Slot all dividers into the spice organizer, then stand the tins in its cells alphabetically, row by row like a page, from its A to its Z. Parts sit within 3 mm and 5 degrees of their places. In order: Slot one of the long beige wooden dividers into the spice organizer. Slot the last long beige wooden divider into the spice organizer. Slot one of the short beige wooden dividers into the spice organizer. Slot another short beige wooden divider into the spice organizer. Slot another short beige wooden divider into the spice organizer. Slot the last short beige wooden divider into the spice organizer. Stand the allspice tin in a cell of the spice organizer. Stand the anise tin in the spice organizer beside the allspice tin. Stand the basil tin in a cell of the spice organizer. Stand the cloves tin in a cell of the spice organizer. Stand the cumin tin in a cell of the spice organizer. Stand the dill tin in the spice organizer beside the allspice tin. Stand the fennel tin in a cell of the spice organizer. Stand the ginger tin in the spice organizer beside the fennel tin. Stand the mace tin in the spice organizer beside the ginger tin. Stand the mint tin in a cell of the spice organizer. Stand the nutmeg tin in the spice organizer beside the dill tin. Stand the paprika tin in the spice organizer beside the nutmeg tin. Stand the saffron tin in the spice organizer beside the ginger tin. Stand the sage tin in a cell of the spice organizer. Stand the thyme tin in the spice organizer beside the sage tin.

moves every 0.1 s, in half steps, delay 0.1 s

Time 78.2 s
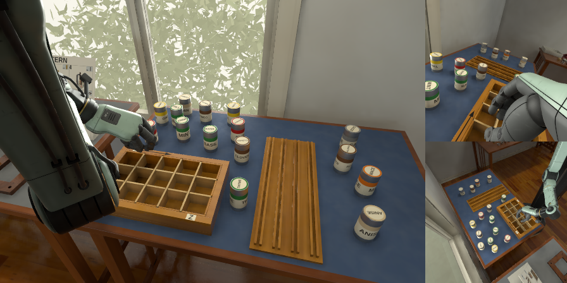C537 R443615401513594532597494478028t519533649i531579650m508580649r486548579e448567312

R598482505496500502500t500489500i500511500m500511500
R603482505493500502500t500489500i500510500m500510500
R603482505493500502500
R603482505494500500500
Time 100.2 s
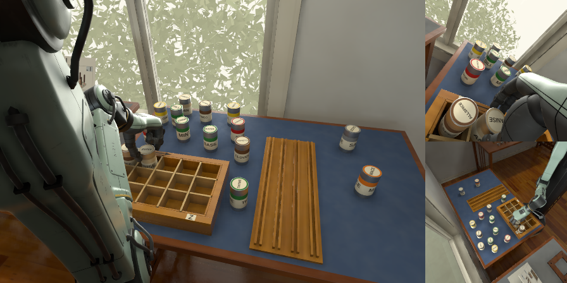C537 R443627406501600501552499586048t519522649i531589650m508589650r486551567e457599301

R500488500r500499506
R500476500r500497508
R504466501r500498508
R511460505t500499500i500501500m500501500r500499506
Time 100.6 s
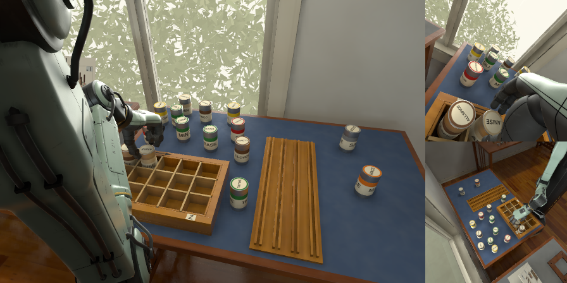C537 R443623406501600501552499586052t519520649i531591650m508591650r486549574e457599302

R527464518t500497500i500503500m500503500r500500504
R547474531i500503500m500503500
R567486542
R579494550r500500501
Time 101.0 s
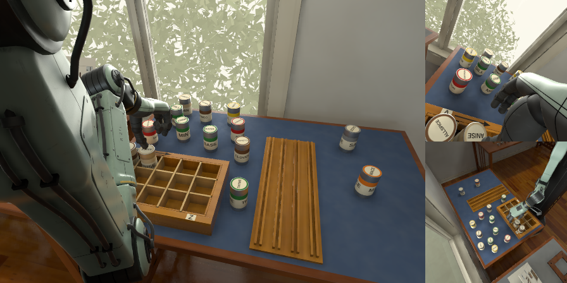C537 R449617410501600501552499586056t519518649i531593650m508594650r486548579e456598307

R585498553500500500500
R586500555
R586502555500500500500
R585502553
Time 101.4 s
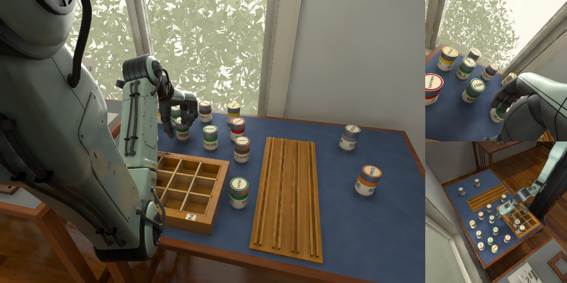C537 R470616423500600500551500586058t519518649i531594650m508595650r486548580e459597316

R580504549
R573508545
R557510535
R539512526
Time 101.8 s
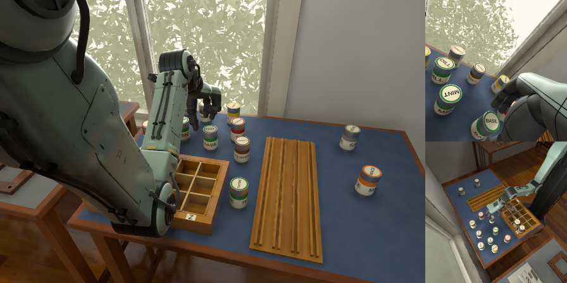C537 R487617433500600499551501586058t519518649i531594650m508595650r486548580e464594326

R520518514
R506520506
R500512500
hold
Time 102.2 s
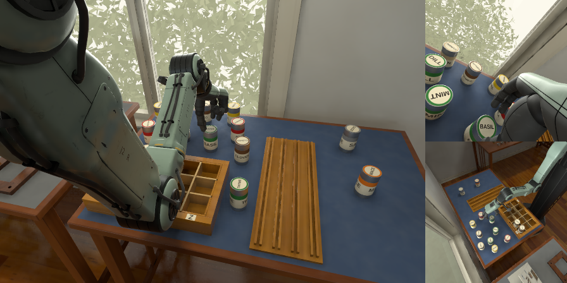C537 R491621436500600500551500586058t519518649i531594650m508595650r486548580e466593328

hold
hold
R500514500
R500526500t500502500i500498500m500498500
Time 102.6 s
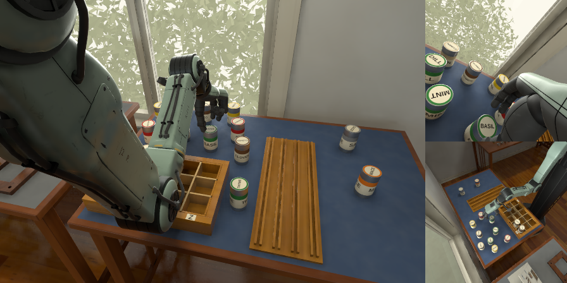C537 R491621436500600500551500586058t519518649i531594650m508595650r486548580e465593328

R500532497t500505500i500495500m500495500
R500532497t500505500m500495500
R500526500t500505500i500495500m500495500
R501514501501500501500t500504500i500495500m500495500
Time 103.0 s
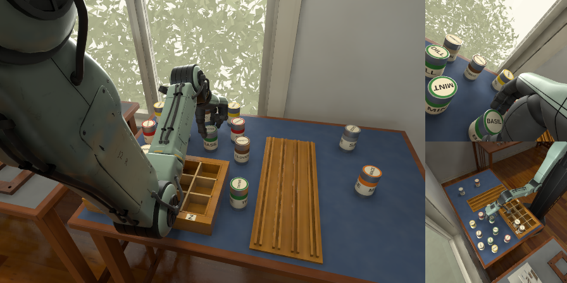C537 R491627436500600500551500586050t519521649i531590650m508590650r486548580e465594326

R500506500t500504500i500495500m500495500
Rt500499500i500495500m500495500
Rt500502500i500499500m500499500
Rt501507499i499498499m500498499r500500498
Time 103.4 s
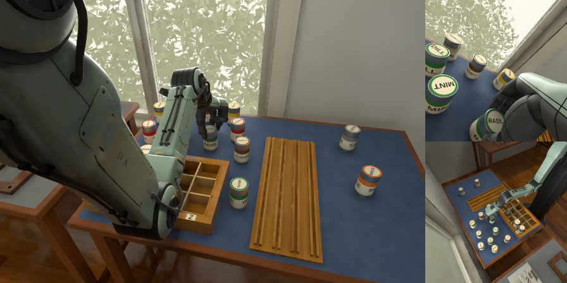C537 R491629436500600501551500586044t519522649i531585650m508585650r486548580e465594325

R500500500t501513498i499498499m500497498r500500496
R500490500t501511498i499496499
R499476499t501511498i500494499m500494498r500500496
R491458492r500500497
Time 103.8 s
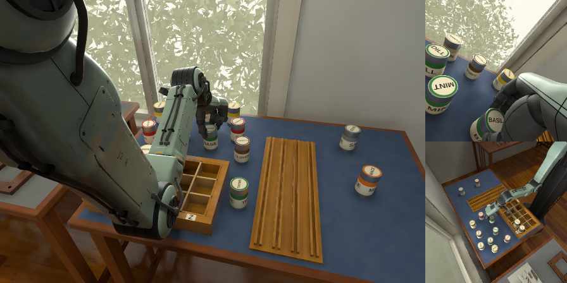C537 R491629436500600500551500586042t520525649i531586650m508586650r486548576e465594325

R481446482r500500497
R465444464t500510498r500501497
R449450449
R441462438r500501497
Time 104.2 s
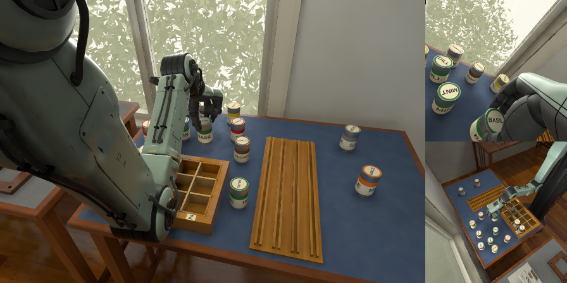C537 R485617430500600501551499586042t520525648i531585650m509586650r486549572e464594324

R435472432
R432482429i499495499m499495499r500501497
R432488429
R438492435
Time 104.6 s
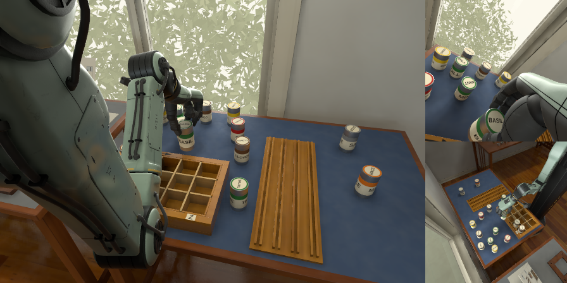C537 R471611415500600501552499586042t519525648i531585650m508586650r486550569e460597314

R445496442r500501499
R458502454
R471510470
R486518486
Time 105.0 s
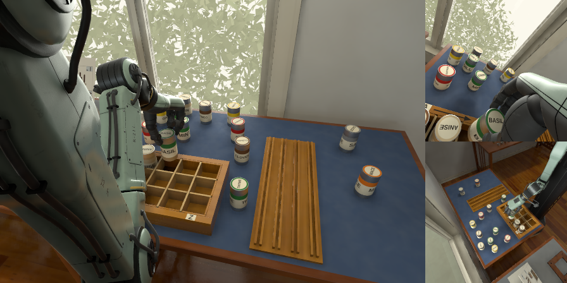C537 R461610405500600501552499586042t519525648i531585650m508586650r486551567e458599303

R496520496
R500512500499500501500
hold
R500500500
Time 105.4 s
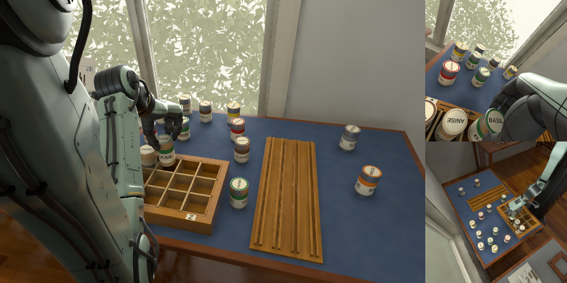C537 R459614403499600500552500586042t519525648i531585650m508586650r486551567e458599300

hold
R500502500
R500512500
R500526500
R501540499500500497500
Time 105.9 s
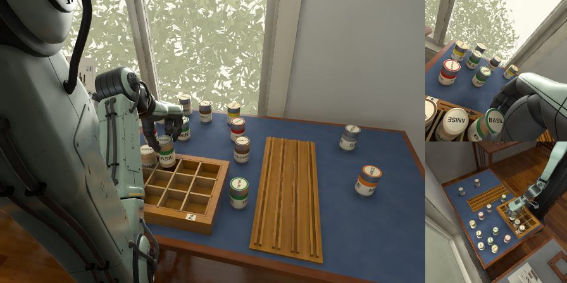C537 R459616403499600500552500586042t519525648i531585650m508586650r486551567e458599300

R501546499
R499540499
R499530499501500501500t500508499i499496499m500496499
R500518500t500503500i500499500m500499500
